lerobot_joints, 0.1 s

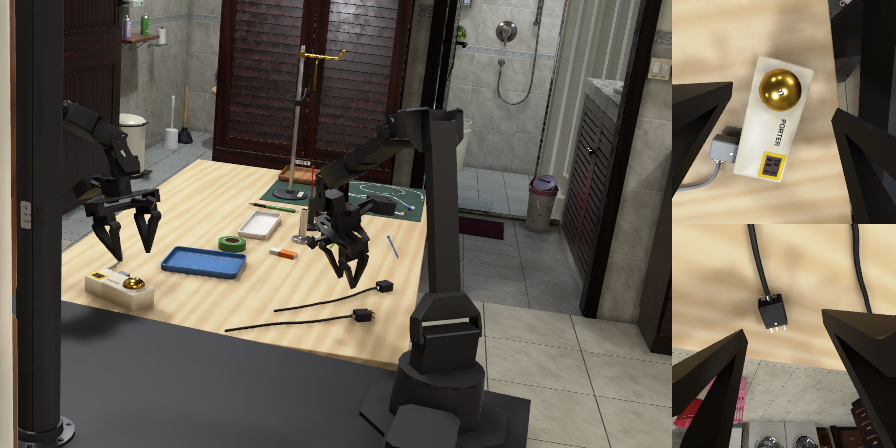R joints 40 18 101 -19 60 98, 417 -244 886, 21 -20 -96, 75 66 3, 50. L joints 49 10 108 16 54 112, 291 133 905, -8 -25 -96, -95 32 -1, 66. Camera -1058 -555 1447, 93 22 -29, 26 -96 10
{"right_j1.pos": 40.2, "right_j2.pos": 18.0, "right_j3.pos": 101.3, "right_j4.pos": -19.3, "right_j5.pos": 60.1, "right_j6.pos": 98.5, "right_grip.pos": 76, "left_j1.pos": 49.2, "left_j2.pos": 10.5, "left_j3.pos": 107.8, "left_j4.pos": 15.9, "left_j5.pos": 54.5, "left_j6.pos": 111.8, "left_grip.pos": 100}

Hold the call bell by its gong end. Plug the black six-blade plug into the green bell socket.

{"right_j1.pos": 40.3, "right_j2.pos": 18.8, "right_j3.pos": 101.7, "right_j4.pos": -20.4, "right_j5.pos": 59.2, "right_j6.pos": 98.8, "right_grip.pos": 76, "left_j1.pos": 49.2, "left_j2.pos": 11.2, "left_j3.pos": 108.0, "left_j4.pos": 16.1, "left_j5.pos": 53.6, "left_j6.pos": 111.1, "left_grip.pos": 100}
